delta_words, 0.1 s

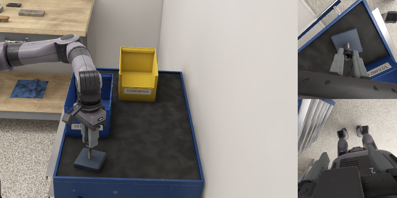R -485 614 889, 0 100 0, -68 0 -73, 94. L -123 766 901, 1 100 -1, -72 1 70, 20. Camera 858, 4 55 83, 100 -7 0

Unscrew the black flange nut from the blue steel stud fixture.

R right 1 L down 4 ccw 30 close 20
